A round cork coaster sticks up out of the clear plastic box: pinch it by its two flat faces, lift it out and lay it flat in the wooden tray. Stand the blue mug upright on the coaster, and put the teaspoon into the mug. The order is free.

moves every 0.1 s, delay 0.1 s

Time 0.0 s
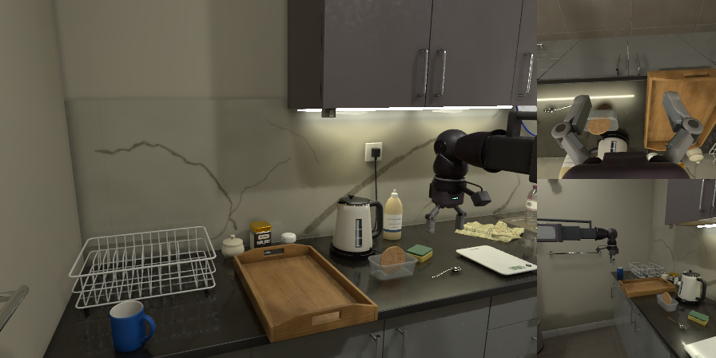C511 R599570440500600500405500470070e609522418

hold
R500502500
R500506500e500506500
R500511500e500512500
R500517500e500517500
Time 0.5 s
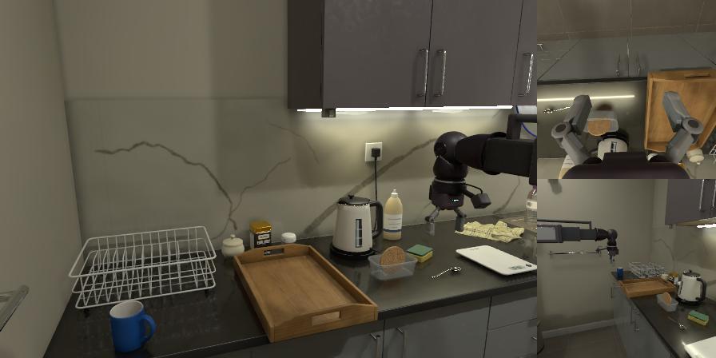C511 R600572440500600500405500470070e609523418

R500523500e500520500
R500527500e500522500
R500528500e500522500
R500528500e500521500
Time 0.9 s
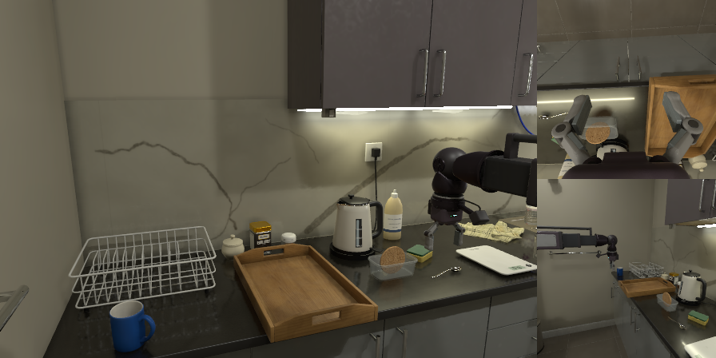C511 R600582440500600500405500470070e609531417

R500528500e500521500
R500529500e500522500
R500528500e500521500
R500528500e500521500
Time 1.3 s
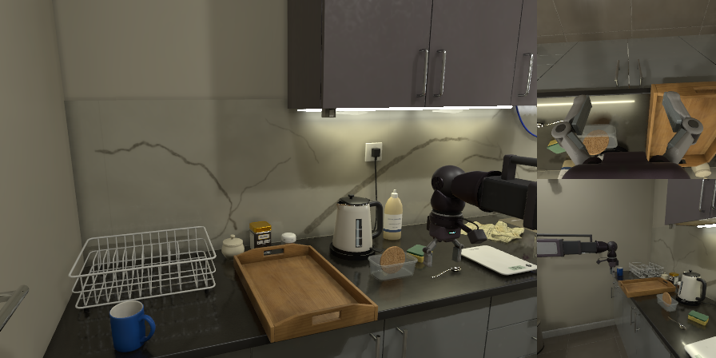C511 R600591440500600500405500470070e609541417

R500528500e500521500
R499528500e500522500
R499529501e500521500
R500528501e500521500
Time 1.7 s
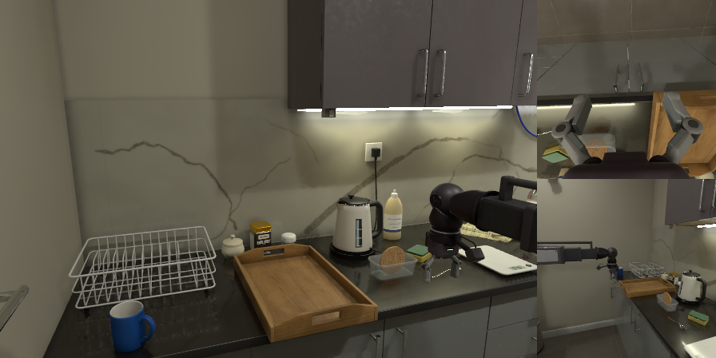C511 R599602440500600500405500470070e609551417

R501528500e500521500
R500528500e500521499
R500526500e500521500
R500521500e500521500
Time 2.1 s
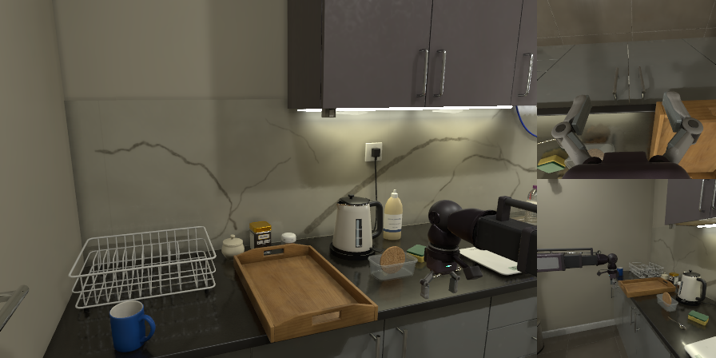C511 R599611440500600500405500470070e609561418

R500513500e500513500
hold
hold
hold
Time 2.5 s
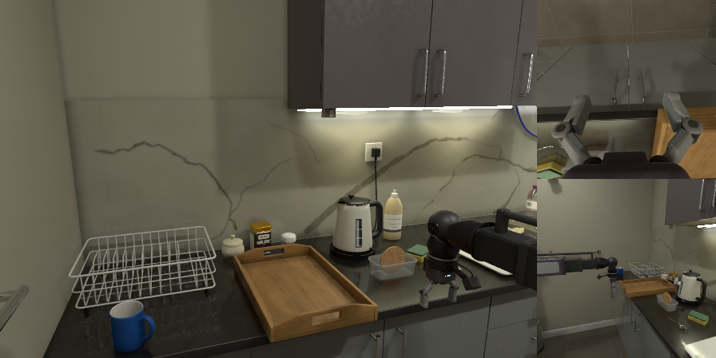C511 R599616440500600500405500470070e609567418

R500500500
hold
R500500503500498500474
R501500515501493498500
R501500530501486496500
R502500543501480495500
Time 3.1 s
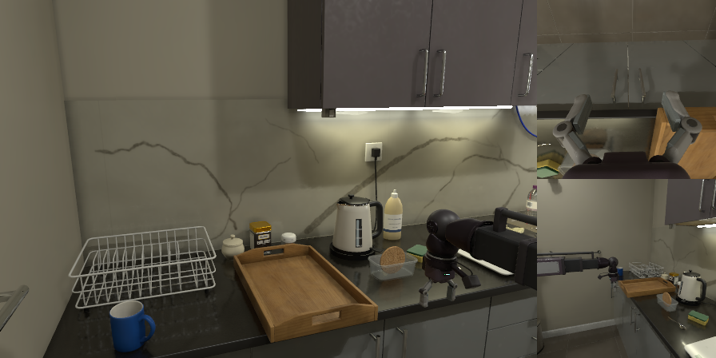C511 R600616443501600501406501465066e609567420

R503500551502476493500
R503499555501474492500
R502498555500474492500
R503498555500473492500
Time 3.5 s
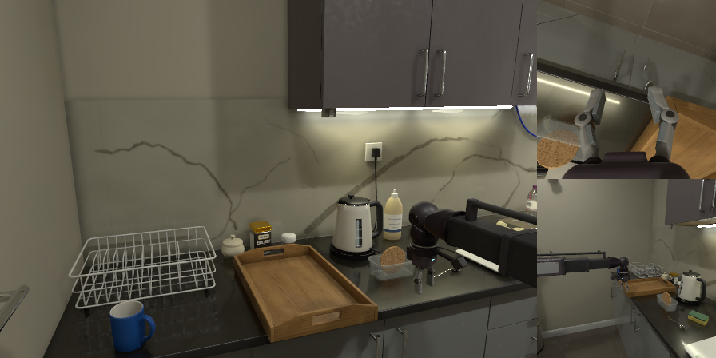C511 R600616464510599504424510435044e604567439

R503498553499473492500
R502497553498474491500
R502497554498474491500
R503497554497474491500
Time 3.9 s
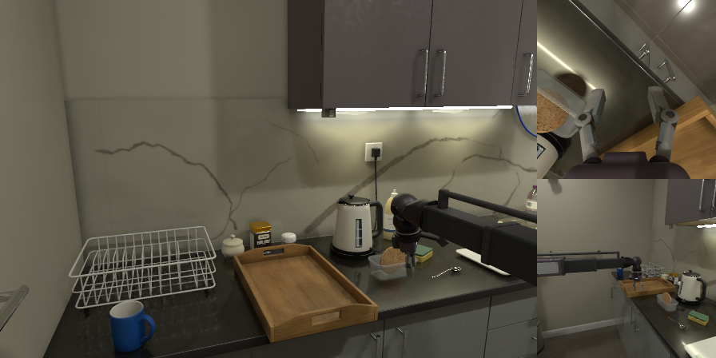C511 R601615489520598508458516411044e600567461

R503497554496474490500
R502496554496474490500
R502496554495474490500
R503495554494474489500
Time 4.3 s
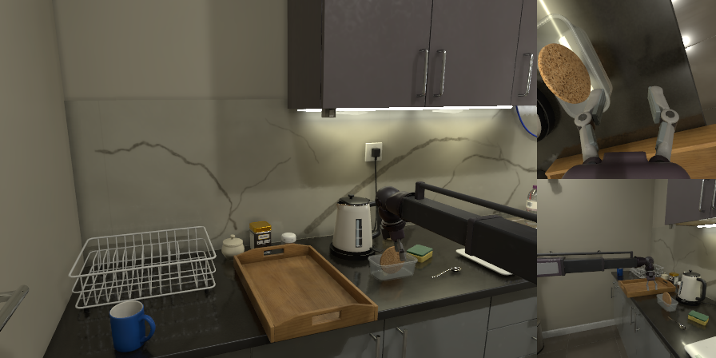C511 R601614513530595513499514401044e596567483

R502496551494476490500
R501496540495481492500
R501497526496487494500
R500498512498493497500
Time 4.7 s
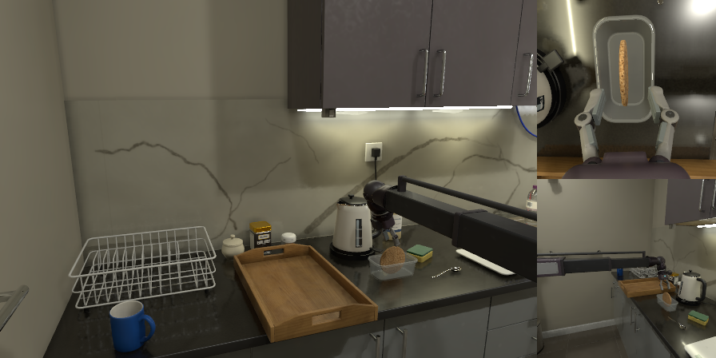C511 R602612534538591516534502406044e592567503

hold
hold
hold
R500500494501507500500
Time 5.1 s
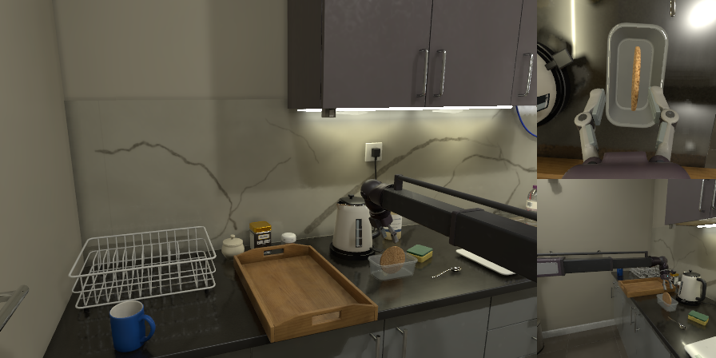C511 R602611537539590517540500408044e591567506

R500500490501512500500
R499500493500508500500
hold
R500500500
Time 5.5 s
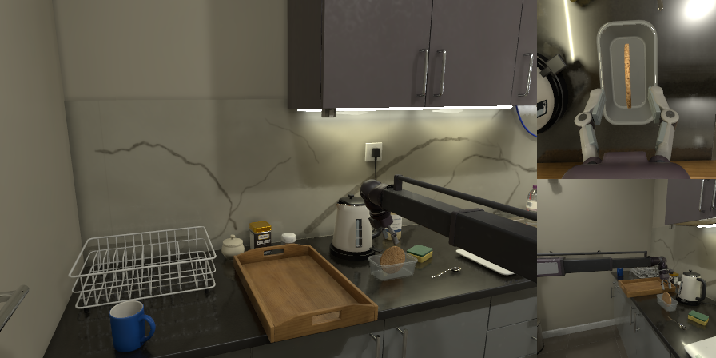C511 R602611535541590513530500405044e591567505

hold
R500500500
R500505500e500505500
R500514500e500514499
R500521500e501520500
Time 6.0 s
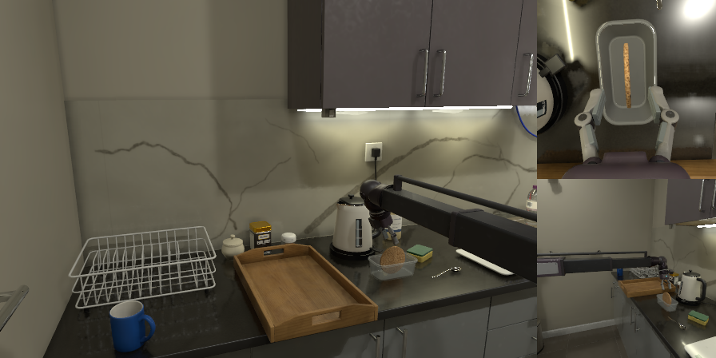C511 R602612535541590513530500405044e591568505

R500524500e501522500
R500522500e500522500
R500517500e500517500
R500508500e500508500
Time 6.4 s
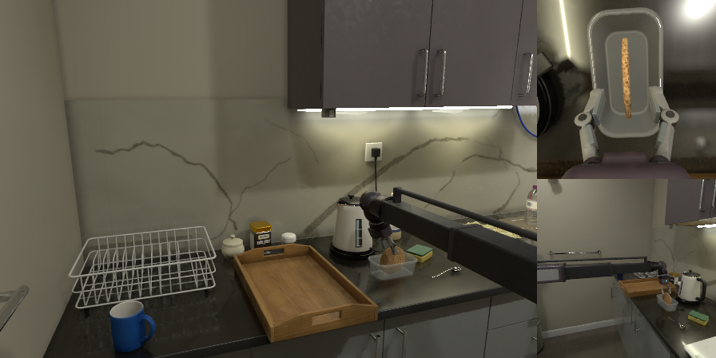C511 R602622535541590513530500405044e591578505

hold
hold
hold
R500500500500500500460
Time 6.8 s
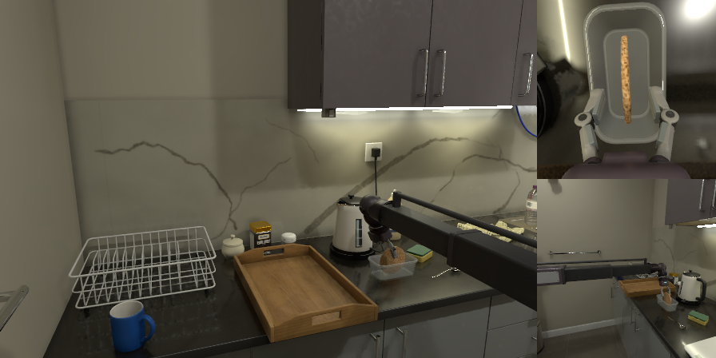C511 R602624535541590513530500405044e591580505

R500500500500500500460
R500500500500500500460
R500500500500500500460
hold
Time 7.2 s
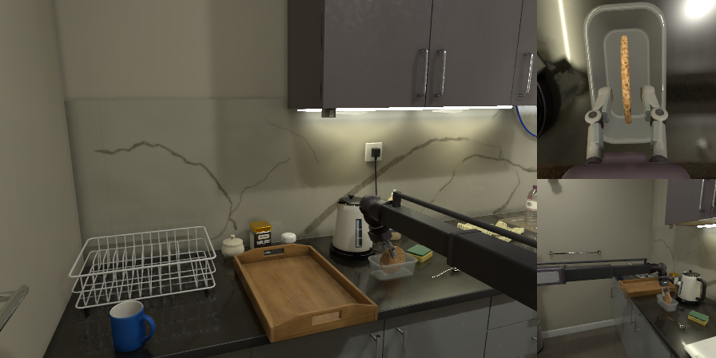C511 R602624535541590513530500405023e591580505

hold
hold
hold
hold
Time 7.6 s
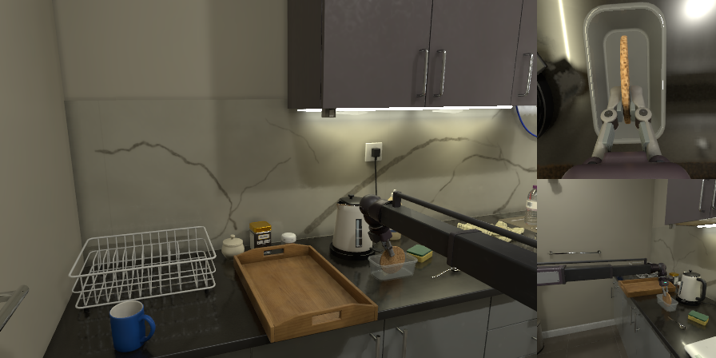C511 R602624535541590513530500405005e591580505

hold
R498495500502500494500
R496488500504500487500
R494481499506500480500
R494475498507500477500
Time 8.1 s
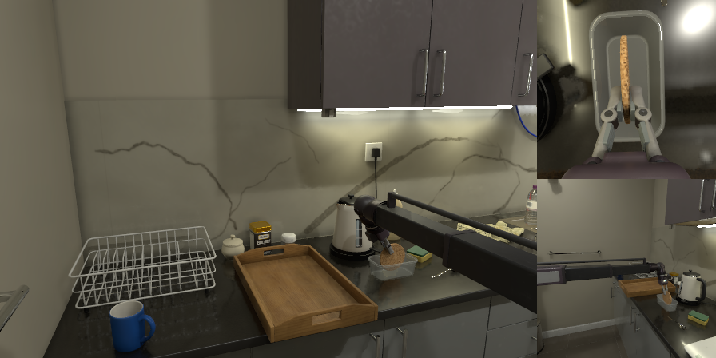C511 R601620535552583517530500405005e586580504

R488472495510498477500
R481471493514496480500
R470474488518492487500
R462479485521489494500
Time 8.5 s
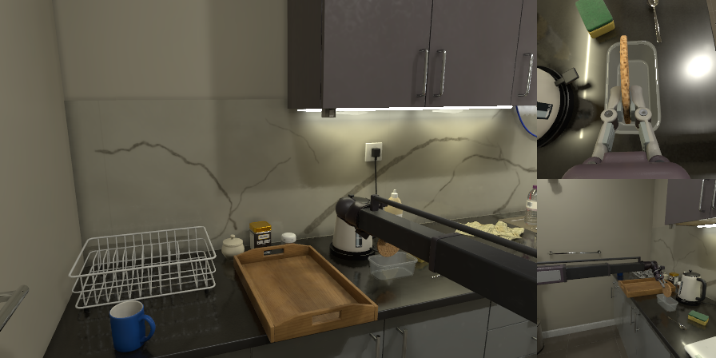C511 R594609532573560532535508407005e571580496

R458484483521486501500
R458489483520485506500
R459494484518484511500
R459496484515483514500
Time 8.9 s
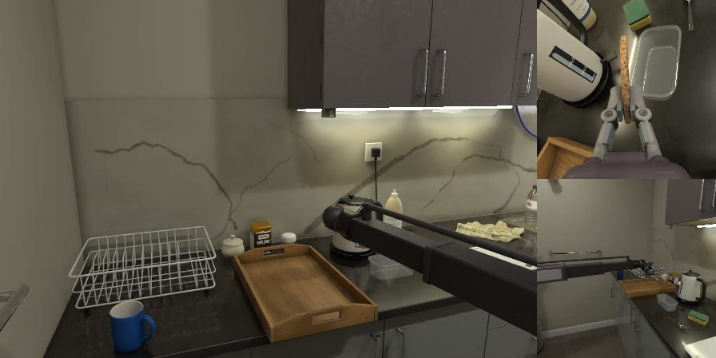C511 R576603524561547563551537423005e560580475

R461498485513483516500
R460499486511483519500
R461500487508484520500
R462500487506483520500
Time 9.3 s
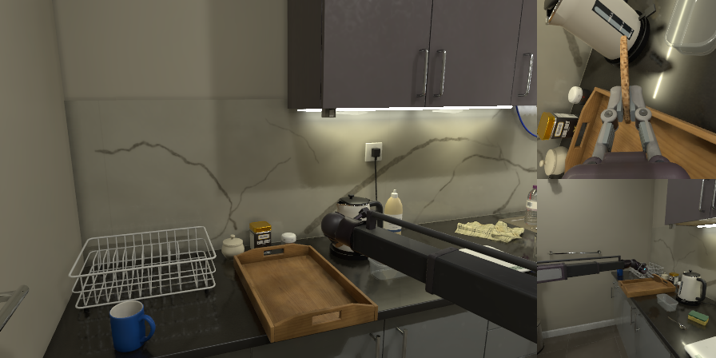C511 R558602518531546583555563445005e557580458

R462500488504483521500
R461500489502483522500
R462500490500483521500
R463500491497483521500
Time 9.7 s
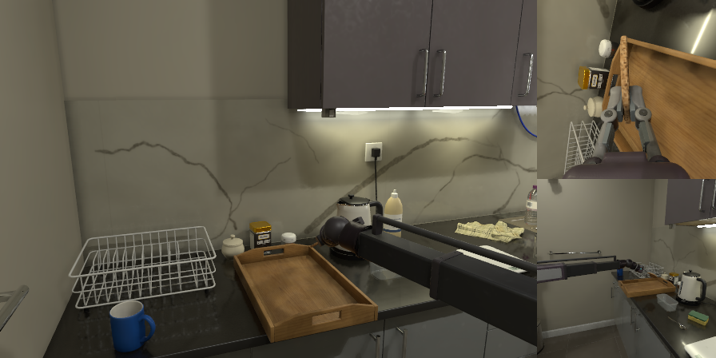C511 R541602512494546589544581461005e558580449

R465501492495484520500
R467500494494486517500
R472499495495488514500
R478498497495490512500
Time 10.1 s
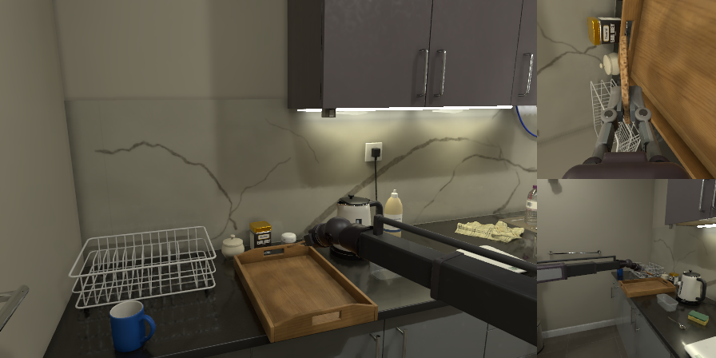C511 R526602508463546581529588463005e558580448

R487499498497493508500
hold
hold
hold
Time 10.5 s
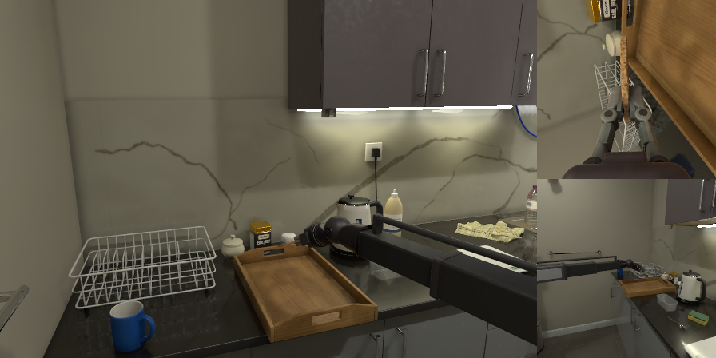C511 R521602507452545575524589462005e559580450

R500502501
R500508501e500508501
R500515500e500515500
R500522500e500520500
R500527500e499522501
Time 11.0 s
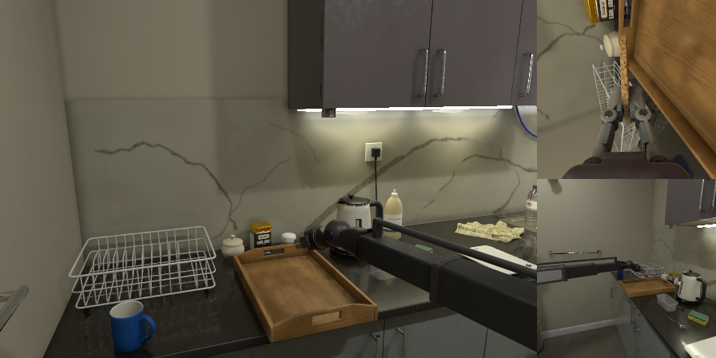C511 R521605507452545576524589462005e559583450

R500529500e499522502
R500527500e499521501
R500525500501500501500e499521500
R500525500e500522500
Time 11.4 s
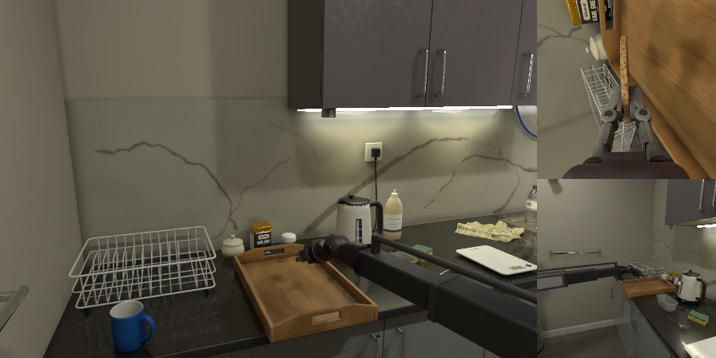C511 R521616507453547575525588460005e558593451

R500524500e500521500
R500524500e500521500
R500522500e500521499
R500518500e501521498
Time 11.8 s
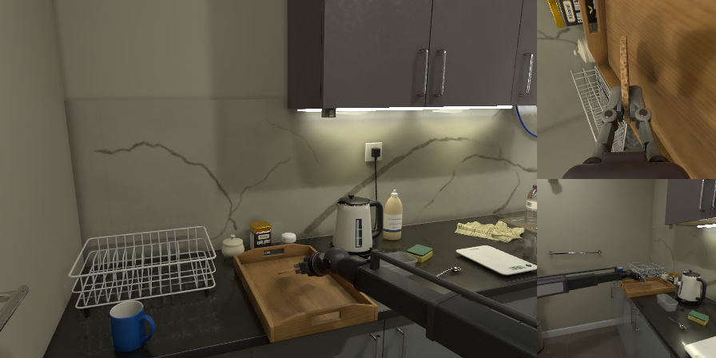C511 R521626507453547575525588460005e558603451

R500510500e501513499
hold
hold
hold
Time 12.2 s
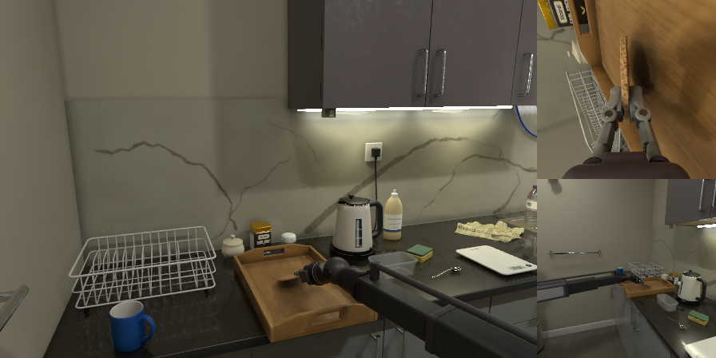C511 R521631507452545575524589461005e559609450

R500501500
R500502500499500499500
R500503500499500499500
R500503500499500499500
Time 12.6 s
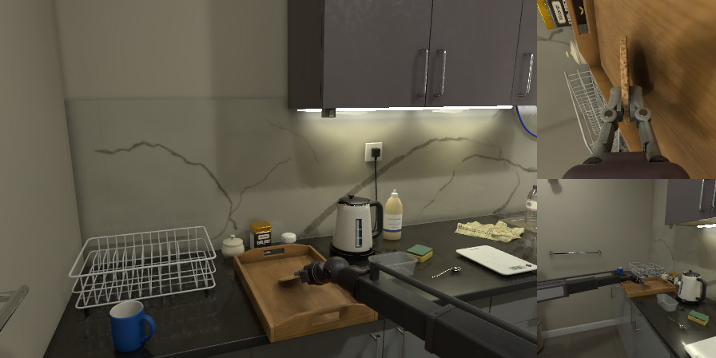C511 R521632507453547575525588460005e558609451

R500503501499500499500
R500503501498500499500
R500500500500500500500
R500500500500500500500
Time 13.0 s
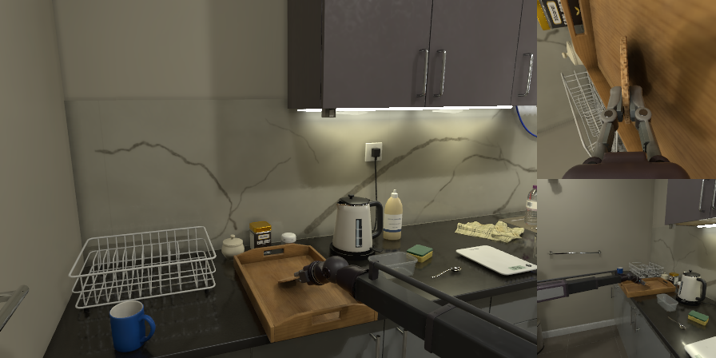C511 R521632508453548574526587459005e558609451

hold
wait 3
R500500500500500500540
R500501500499500500540
R500501500499500500540
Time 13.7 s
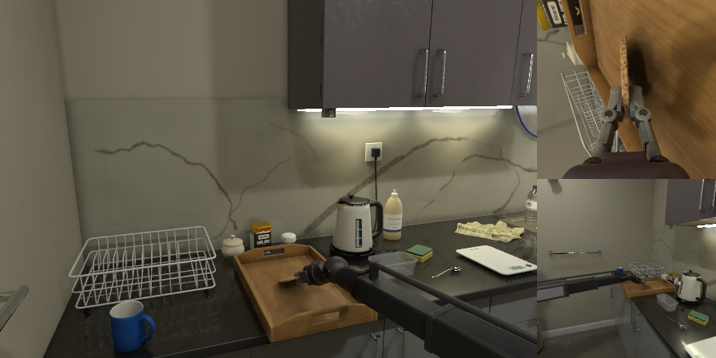C511 R521632508453548574526588459005e558609451

R500500500500500500540
R500500500500500500534
hold
hold
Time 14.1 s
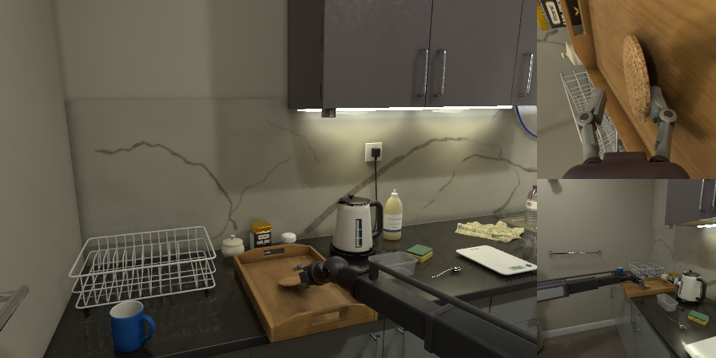C511 R521633508453549574526587459048e558609451

hold
hold
R501500498
R503500495
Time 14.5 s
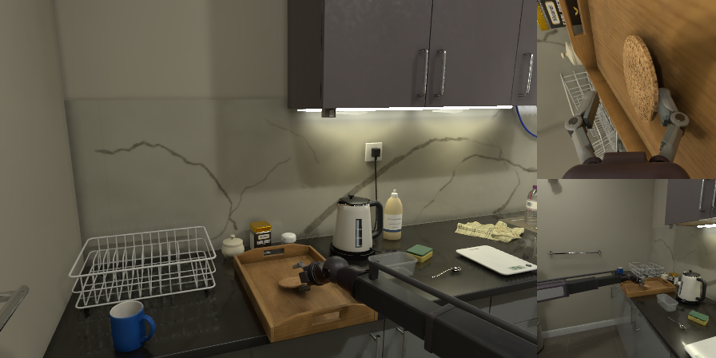C511 R521633507453549574526587458056e558609451

R507499489
R510499484
R508500486
R503500494
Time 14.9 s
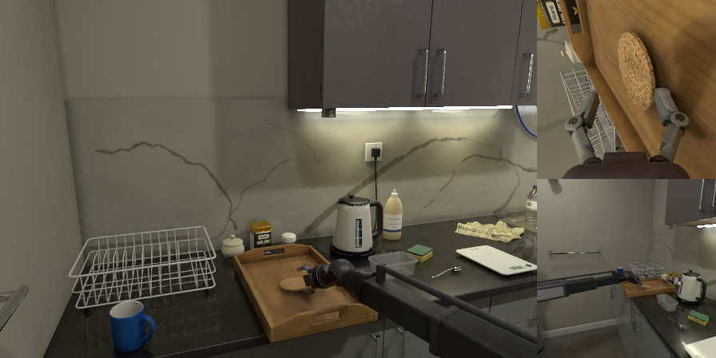C511 R524633502453549574526587459056e561609447

hold
R500500501
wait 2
R500499500
R500496500e499496499
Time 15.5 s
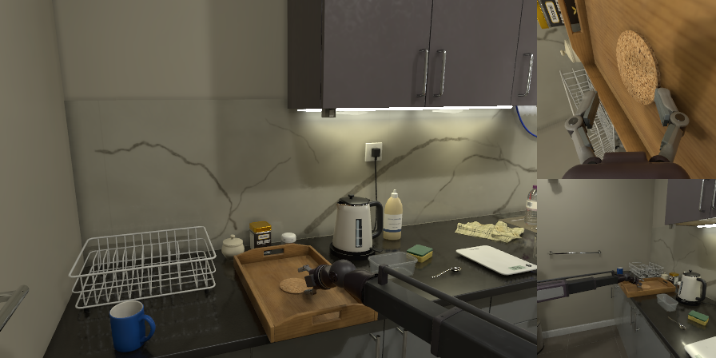C511 R525633502453549574526587458056e562609445

R500490500e499490499
R500483500e499484499
R500478500e500480499
R500473500e500478498
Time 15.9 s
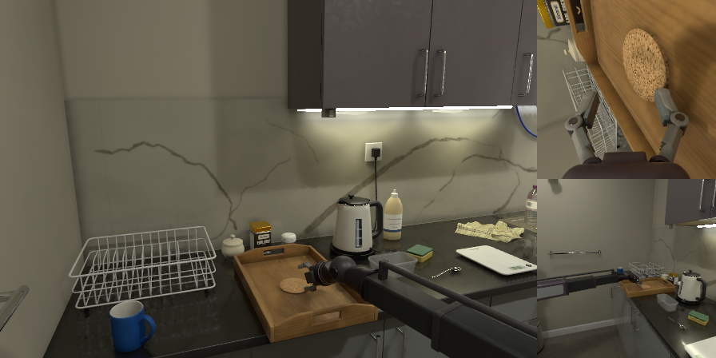C511 R525629502453549574526587458056e562605445

R500471500e501478498
R500472500e500478498
R500475500e500479499
R500475500498500498500e500479499
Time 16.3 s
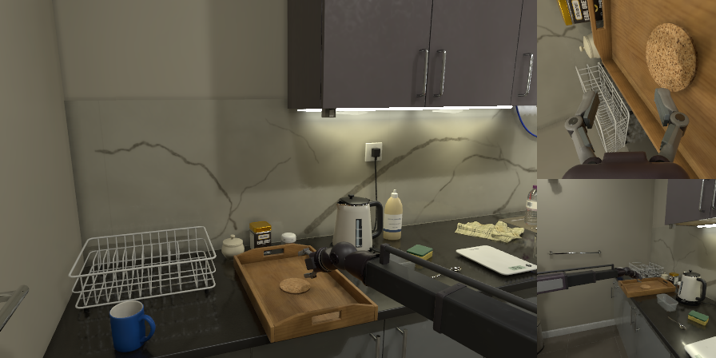C511 R525618502453547575525588460056e562595445

R500476500e500479499
R500475500e500479499
R500475500e500479499
R500474500e501479499
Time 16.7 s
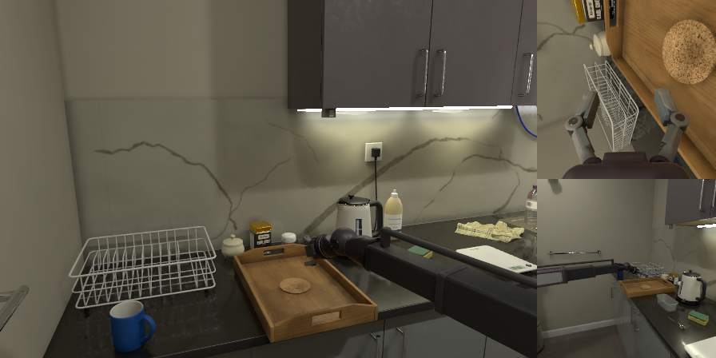C511 R525608502453547575525588460056e562585445

R500475500e500479499
R500475500e500479500
R500477500e500478500
R500483500e499480501
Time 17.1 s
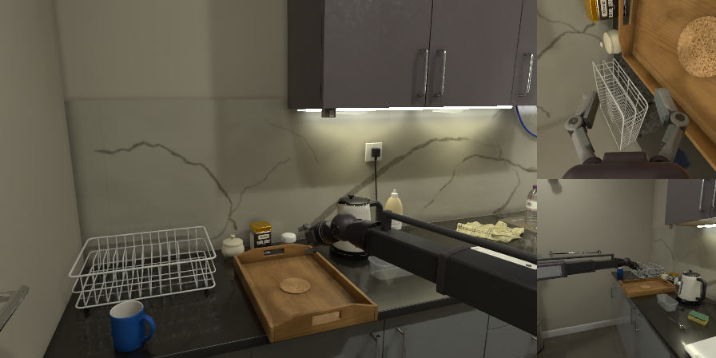C511 R525598502453547575525588460056e562575445

R500490500e500488501
hold
hold
R488503495501497496482
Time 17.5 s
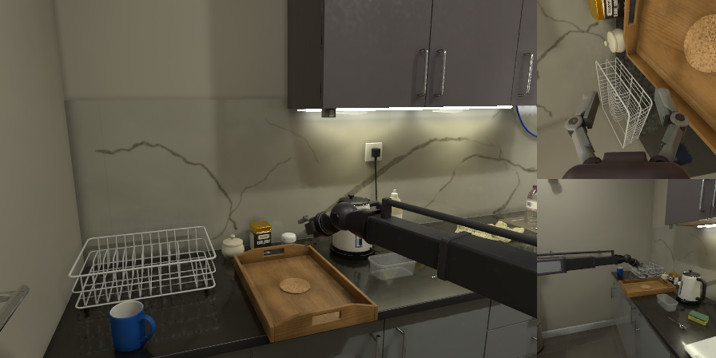C511 R525593502454549574526587459056e562569445

R474505489501493492500
R461508484501490489500
R454510481501487486500
R451510479502486485500
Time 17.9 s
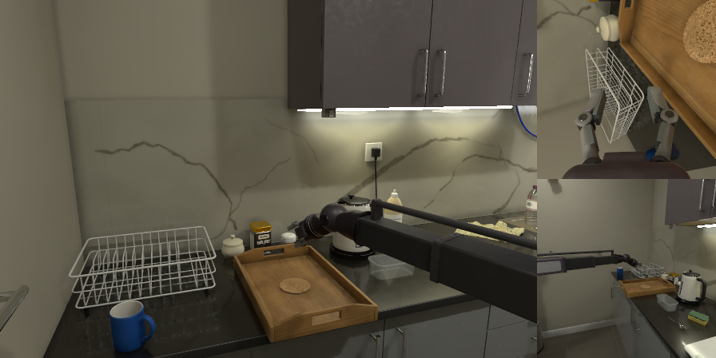C511 R515595497452553570539584463038e553569443

R451510478502486485500
R451510478502485485500
R452510479503485485500
R452510479503485485500
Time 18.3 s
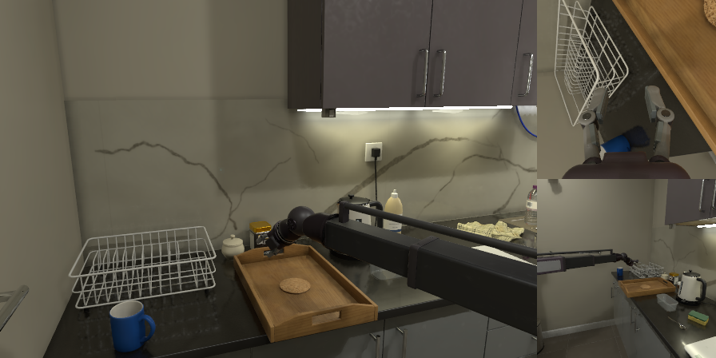C511 R493600487451562561565573477038e534569439

R452510478502484485500
R451509478502483485500
R452509478503484485500
R452509478503483484500
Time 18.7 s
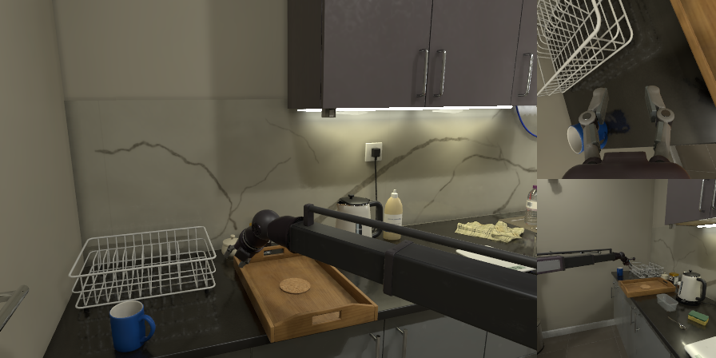C511 R472604477453570553583556499038e513569435

R451509477502483484500
R452508478502483485500
R451508478503482485500
R451508478503482485500
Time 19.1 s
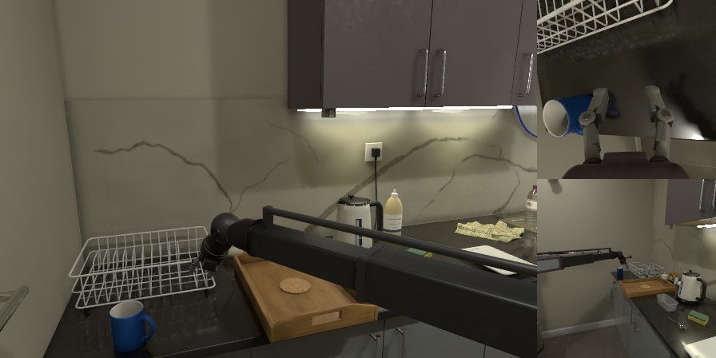C511 R450608467458579545591535523038e491569430

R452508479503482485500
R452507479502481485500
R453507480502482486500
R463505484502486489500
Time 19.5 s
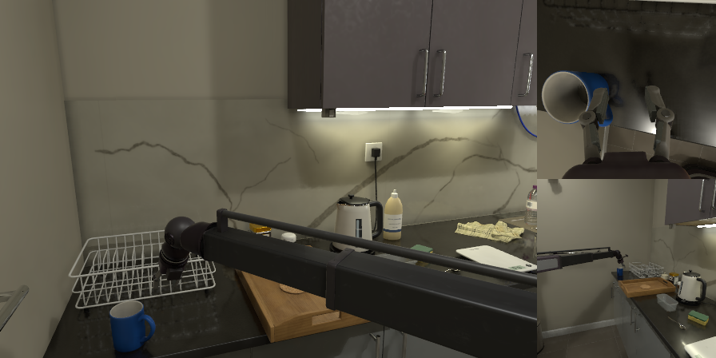C511 R429611457466586538586512550038e467569426

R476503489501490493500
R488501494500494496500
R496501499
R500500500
